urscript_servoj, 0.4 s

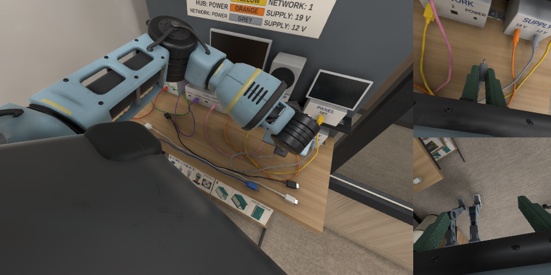R joints 153 56 -102 113 114 -98 56, 433 -276 306, 0 0 -100, 0 -100 0, 110. L joints 123 24 -113 103 54 -74 105, 583 113 78, 55 14 -82, 25 -97 1, 12. Torso joints 391. Base. Head 44 50. Camera 175 53 510, 46 45 -77, 70 -71 0
servoj([2.6704, 0.9793, -1.7829, 1.9658, 1.9951, -1.7184, 0.9822]) # right
rq_move(0) # right
servoj([2.1537, 0.4112, -1.9681, 1.8027, 0.9393, -1.2980, 1.8382]) # left
rq_move(228) # left
set_torso([0.391])
set_base([0.000, 0.000, 0.0000])
set_head([0.7744, 0.8730])

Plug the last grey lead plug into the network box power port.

servoj([2.6702, 0.9805, -1.7829, 1.9670, 1.9952, -1.7178, 0.9822]) # right
servoj([2.0841, 0.4523, -2.0031, 1.5980, 0.9055, -1.1135, 1.6854]) # left
rq_move(255) # left
set_head([0.7725, 0.8728])
